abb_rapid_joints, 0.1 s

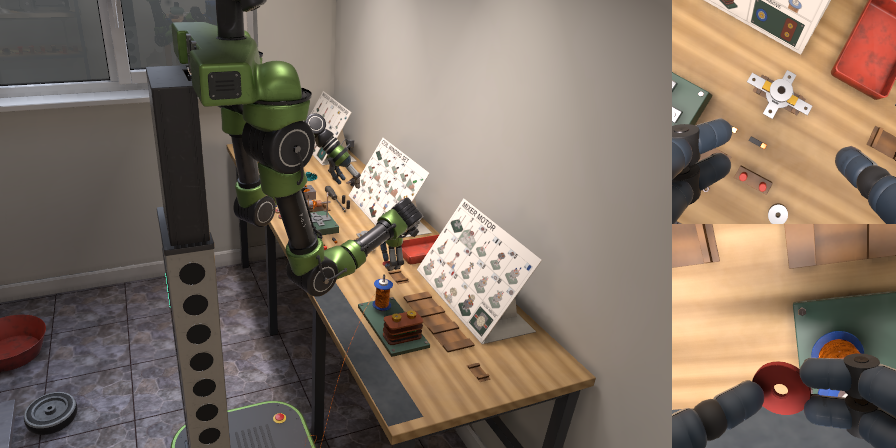R joints -21 9 97 41 -87 117, 488 34 140, 0 7 -100, -1 -100 -7, 20, tips 0 -20 130, 12 17 130, -12 18 131. L joints 31 0 132 47 -105 99, 475 366 286, 41 12 -91, 41 -91 6, 64, tips 0 41 145, 12 -40 147, -12 -40 146. Torso joints 699. Base. Camera -198 -1322 1074, 31 83 -47, 94 -34 3
T_ROB_R: MoveAbsJ [-21.0,8.9,97.3,40.7,-87.1,116.7], vmax, fine, tool0;
T_ROB_R: g_MoveTo 20.1;
T_ROB_R: Set_thumb [0.0,-19.7,129.7];
T_ROB_R: Set_index [11.5,17.1,130.5];
T_ROB_R: Set_middle [-11.5,17.9,130.5];
T_ROB_L: MoveAbsJ [31.3,0.4,131.6,47.4,-105.2,98.5], vmax, fine, tool0;
T_ROB_L: g_MoveTo 63.6;
T_ROB_L: Set_thumb [0.0,40.7,145.2];
T_ROB_L: Set_index [11.5,-39.8,146.7];
T_ROB_L: Set_middle [-11.5,-40.2,146.3];
Set_torso [699.3];
Set_base [0.0,0.0,0.0];

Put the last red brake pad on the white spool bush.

T_ROB_R: MoveAbsJ [-16.4,5.9,103.5,44.6,-99.4,109.7], vmax, fine, tool0;
T_ROB_R: g_MoveTo 5.1;
T_ROB_R: Set_thumb [0.0,-15.8,127.8];
T_ROB_R: Set_index [11.5,15.3,129.6];
T_ROB_R: Set_middle [-11.5,15.6,129.7];
T_ROB_L: MoveAbsJ [31.2,0.4,131.5,47.3,-105.2,98.5], vmax, fine, tool0;
T_ROB_L: g_MoveTo 64.2;
T_ROB_L: Set_thumb [0.0,40.5,145.2];
T_ROB_L: Set_index [11.5,-40.6,146.6];
T_ROB_L: Set_middle [-11.5,-40.3,146.2];
